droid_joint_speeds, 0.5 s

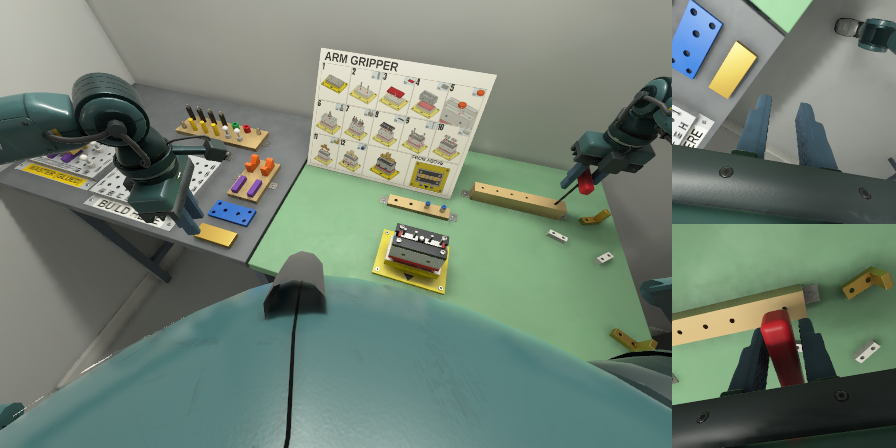R joints 60 63 -59 49 -102 84 7, 469 -607 107, 0 0 -100, -42 -91 0, 28. L joints 91 54 -97 118 -92 85 -26, 399 211 182, 0 0 -100, -100 -1 0, 24. Torso joints 492. Base. Head -6 55. Camera 101 -8 559, 57 -6 -82, -11 -99 0

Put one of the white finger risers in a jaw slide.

[0.07, 0.38, 0.08, 0.53, 0.10, 0.22, -0.04, 0.75, 0.00, 0.00, 0.00, 0.01, 0.00, 0.00, 0.01, 0.78, 0.000, 0.000, 0.000, 0.000, 0.00, 0.00]
